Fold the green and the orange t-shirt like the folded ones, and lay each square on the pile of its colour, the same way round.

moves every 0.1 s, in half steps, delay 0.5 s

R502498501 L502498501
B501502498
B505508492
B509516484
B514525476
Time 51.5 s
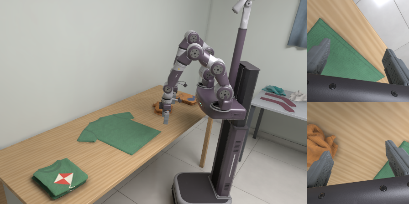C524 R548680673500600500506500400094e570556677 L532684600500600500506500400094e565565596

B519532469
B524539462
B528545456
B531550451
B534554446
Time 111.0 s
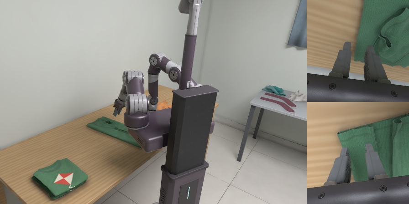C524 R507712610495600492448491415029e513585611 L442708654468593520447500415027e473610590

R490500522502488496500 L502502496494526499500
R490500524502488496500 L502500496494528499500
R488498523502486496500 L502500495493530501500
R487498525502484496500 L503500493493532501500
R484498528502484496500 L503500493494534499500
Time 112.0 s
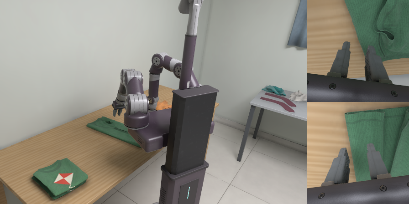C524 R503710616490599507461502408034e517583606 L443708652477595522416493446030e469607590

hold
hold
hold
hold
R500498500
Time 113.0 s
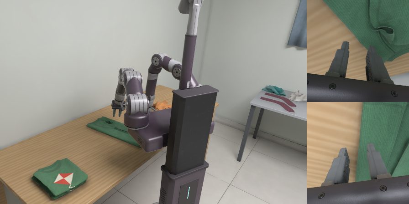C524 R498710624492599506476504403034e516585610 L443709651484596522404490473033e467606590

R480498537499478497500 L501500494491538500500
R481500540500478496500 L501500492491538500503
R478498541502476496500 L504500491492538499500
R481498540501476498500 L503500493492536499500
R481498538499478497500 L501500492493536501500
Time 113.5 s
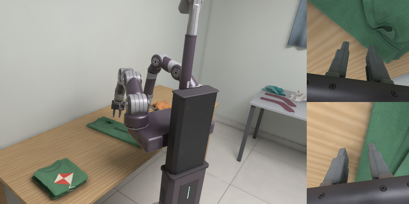C524 R495710630493600505487504401037e516586612 L444710650488597520401489492033e466606590

R481500538499478497500 L501500492493536501500
R479500539501478498500 L501500492491536500500
R480498537501478498500 L501500492491536500500
R480498535499480497500 L502500490491534500500
R482498536499480497500 L501500492494532499500
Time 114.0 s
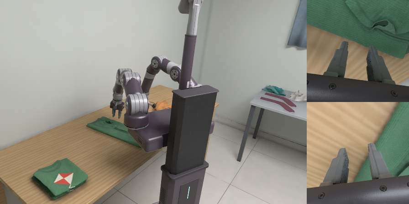C524 R490710641495600503508503400037e516590616 L444710649494599515404490526036e464607590

R483500534501480498500 L501500492494532499500
R484498532501480498500 L501500492493530501503
R483498530501482498500 L501500492493528501500
R483498530501484498500 L502500495494528499500
R486500527498484499500 L501500494494526499500
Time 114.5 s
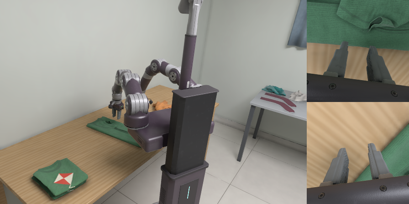C524 R484711651498600501527502404037e515596620 L444711647498600509418493556036e463609590

R487500525498486499500 L501500494496524500500
R489498521500488500500 L501498494496520500500
R492498518500488500500 L502498495496518500500
R494498513500492500500 L502498495497512501500
hold
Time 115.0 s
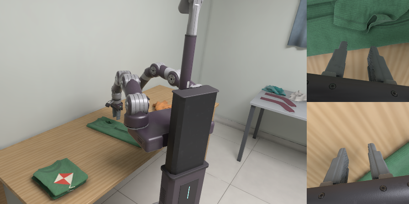C524 R479711659500600500543500410037e514603623 L444711646500600504436497576039e463611591

hold
L501498498500500500500
hold
hold
B502498505
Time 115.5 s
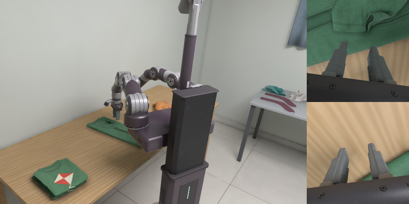C524 R477711664500600499552499415037e514610625 L444711645500600500448500585039e463613592

B508493516
B515486531
B522480545
B528476557
B534473566
L501498498 B537470573
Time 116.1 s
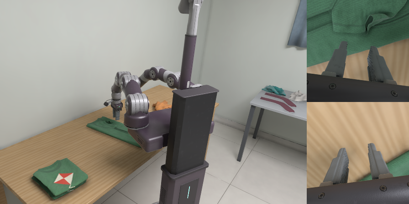C524 R476711664500600499552499415037e514610625 L444711645500600500448500585039e463613592

B538469576
B537469575
B535471571
B531474564
B527478555
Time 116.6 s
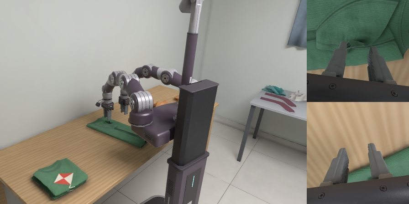C524 R453711668500600499568499427037e500611636 L425711643500600500432500573039e455613594

B521483542
B514488527
B506494512
hold
hold
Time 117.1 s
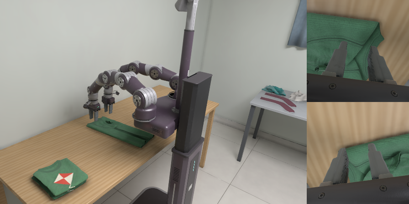C524 R423711666500600499584499446037e476610647 L402712635500600500416500554039e443613595

hold
hold
hold
hold
hold
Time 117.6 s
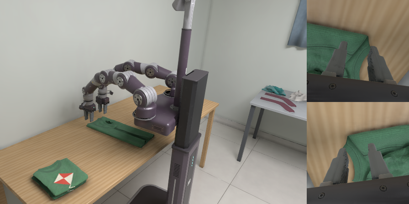C524 R415711665500600499588499452037e467610649 L396711632500600500412500548039e439612595

hold
hold
hold
R507498484500500500496 L499498493
R514498463500500500490 L494498484
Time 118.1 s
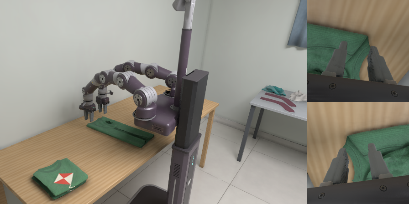C524 R415711665501600499588499452037e467610649 L396711631500600500412500548039e439613595

R525498437 L488496473
R532500418502500501495 L484496467
R535500406 L481496463
R532500407500500500494 L482498466
R527500422 L486498472
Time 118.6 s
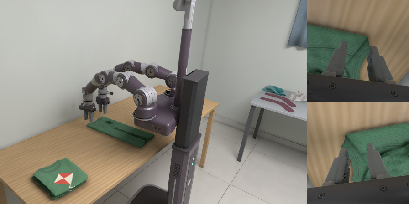C524 R415711662500600499588499452027e467609649 L396711631500600500412500548039e439613594

R522504440 L491498481
R515518461 L498498490
R506532476 L501500498
R504542486 L504500502
R503540493 L503500503
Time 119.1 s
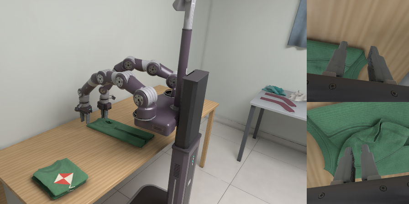C524 R423712641500600501588500452016e467600637 L391711622500600500412500548039e436611590

R507526503 L505502502
R511512514 L505502502
R517504527 L505502502
R520502535 L505500504
R520500539 L505502504
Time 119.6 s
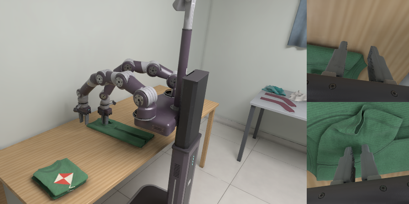C524 R425719633501600500588500452016e466603631 L390711621500600500412500548039e435611589

R522500540 L506502507
R524500541 L507504509
R524500541 L509504510
R520500539 L510504513
R516498538500500500505 L512506516
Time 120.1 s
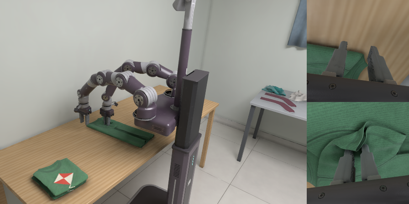C524 R428722638500600500588500452016e466606634 L391712622500600500412500548039e436612589

R512488538 L512506516
R506478537500500500505 L512506516
R496472533 L512504516
R486472533502500501504 L513506515
R468482528 L511504514
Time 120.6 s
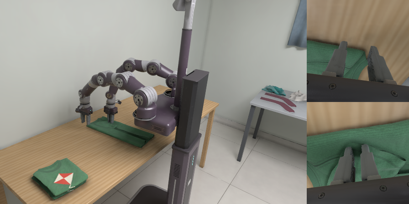C524 R433723648500600500588500452016e468604641 L392714624500600500412500548039e436614591

R454494526500500500504 L510504513
R442500523 L509504510
R436500522500500500504 L509504508
R447500516 L508502508
R463500510502500501500
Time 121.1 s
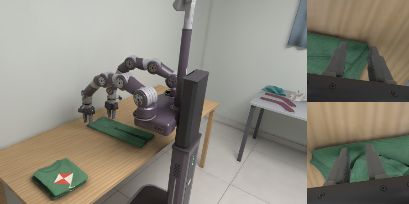C524 R432717658500600500588500452030e470601647 L396716629500600500412500548039e438616593

R481498505
L503496499
hold
L503498499
L503500499
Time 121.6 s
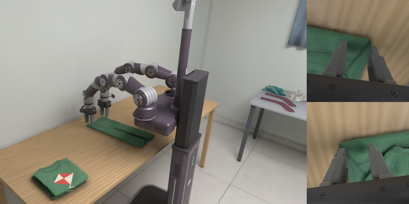C524 R418718664501600499588499452038e467612649 L397718632500600500412500548039e439618595

R503506499 L503506499
R503514499 L503512499498500499500
R503522497499500497500 L505520498499500497500
R503528497497500497503 L505526498499500497500
R503526499 L503524497499500497500
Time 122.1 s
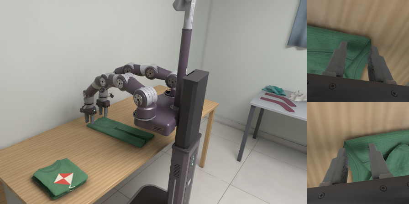C524 R416718664500600500588500452038e467615649 L397718632500600500412500548039e439618595

R503518499 L505520498
R503510499500500500497 L505510498
R503506497500500500493 L503506497500500500496
R505502498 L505504498
R505502498500500500494 L505504498500500500494
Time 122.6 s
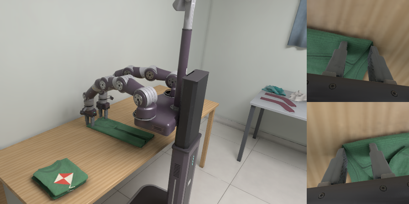C524 R416722664502600499588498452041e467620649 L398722632501600499412502548039e439623596

R508502497 L506504496
R508502497500500500494 L507504494500500500494
R509502495 L509504495
R509502495500500500494 L509504495500500500494
R509502495 L509504493
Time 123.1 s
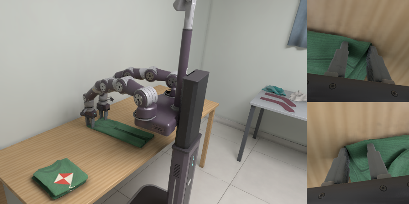C524 R417725664502600499588497452028e467623649 L398724632503600498412503548029e439626596

R509502495500500500494 L509504493500500500494
R509502495 L509504493
R511504496500500500496 L509504493500500500496
R511502496 L509504493
R511502496 L509504495
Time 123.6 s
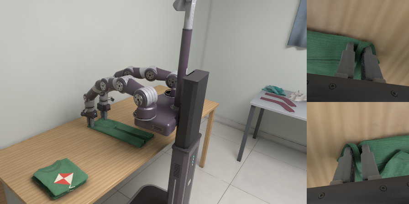C524 R418725663502600499588497452017e467621649 L399724631502600499412503548017e439625596

hold
hold
hold
L504504495500500500495
hold
